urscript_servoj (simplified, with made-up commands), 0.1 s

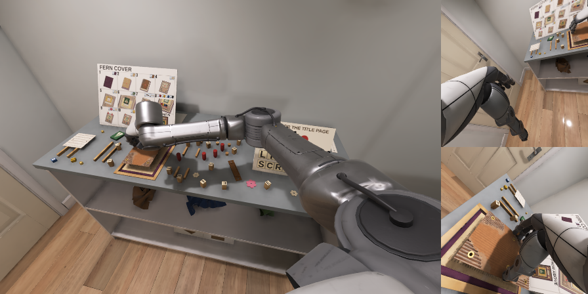R joints 68 35 -69 93 39 -62 30, 759 -33 59, 26 -22 -94, 73 68 4, 84, tips 10 -1 134, 26 102 135, 6 95 136, -11 92 131. L joints -12 84 50 132 90 -92 35, 424 499 302, 0 0 -100, -100 0 0, 104, tips 9 10 133, 25 -112 135, 7 -113 135, -11 -113 131. Torso joints 650. Base. Head -29 41. Camera 129 -38 537, 66 -36 -66, -48 -88 0
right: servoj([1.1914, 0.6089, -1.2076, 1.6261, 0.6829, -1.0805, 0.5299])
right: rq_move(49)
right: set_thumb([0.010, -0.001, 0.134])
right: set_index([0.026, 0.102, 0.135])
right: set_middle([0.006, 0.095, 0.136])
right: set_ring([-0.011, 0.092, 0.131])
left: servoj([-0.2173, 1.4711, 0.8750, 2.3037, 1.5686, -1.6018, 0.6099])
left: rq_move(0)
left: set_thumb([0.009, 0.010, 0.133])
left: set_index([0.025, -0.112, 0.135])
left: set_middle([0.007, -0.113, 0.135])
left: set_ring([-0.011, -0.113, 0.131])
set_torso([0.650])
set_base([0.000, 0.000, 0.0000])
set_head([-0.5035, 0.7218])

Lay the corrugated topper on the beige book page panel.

right: servoj([1.1779, 0.6046, -1.2112, 1.6202, 0.6660, -1.0671, 0.5324])
right: rq_move(86)
right: set_thumb([0.010, 0.006, 0.135])
right: set_index([0.025, 0.096, 0.136])
left: servoj([-0.2181, 1.4692, 0.8746, 2.3030, 1.5679, -1.6014, 0.6083])
set_base([0.000, 0.000, -0.0002])
